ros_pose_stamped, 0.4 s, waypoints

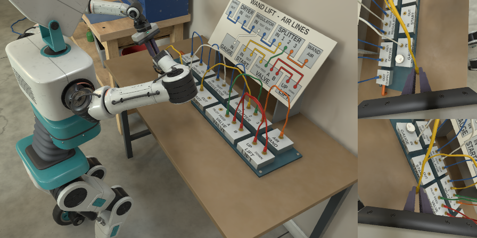R 501 -208 928, 50 1 -87, 64 -67 36, 12. L 581 106 927, 23 -30 -93, -97 -2 -23, 12. Base. Camera -255 -1030 1783, 49 57 -67, 76 -65 0
right_pose: {position: {x: 0.5009, y: -0.2078, z: 0.9278}, orientation: {x: 0.883, y: 0.391, z: 0.239, w: 0.100}}
right_gripper: {position: 0.0117}
left_pose: {position: {x: 0.5809, y: 0.1058, z: 0.9268}, orientation: {x: 0.689, y: -0.699, z: 0.192, w: 0.026}}
left_gripper: {position: 0.0121}
base: {forward: 0.0000, left: 0.0000, turn_left: 0.000}

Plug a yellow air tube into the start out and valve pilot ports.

right_pose: {position: {x: 0.5535, y: -0.2514, z: 0.9288}, orientation: {x: 0.894, y: 0.252, z: 0.367, w: 0.045}}
right_gripper: {position: 0.0000}
left_pose: {position: {x: 0.6044, y: -0.0424, z: 0.9275}, orientation: {x: 0.717, y: -0.614, z: 0.298, w: 0.138}}
left_gripper: {position: 0.0000}
base: {forward: 0.0000, left: -0.0001, turn_left: 0.000}
